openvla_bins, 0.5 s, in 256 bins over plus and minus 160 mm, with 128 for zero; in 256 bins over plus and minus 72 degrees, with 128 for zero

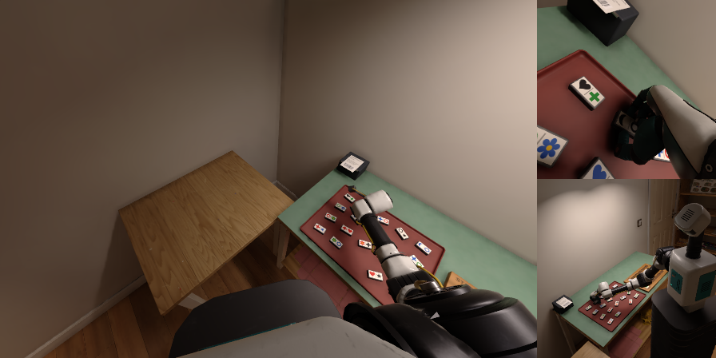R 457 145 852, 0 66 75, 66 -56 50, 14, tips 17 26 107, 17 66 108, 6 44 74, -10 40 66, -22 39 59. Base. Camera 744, 0 -66 -75

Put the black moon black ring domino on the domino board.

128 128 128 128 128 128 0 128 134 127 129 124 126 128 128 124 128 128 123 129 129 125 128 128 128
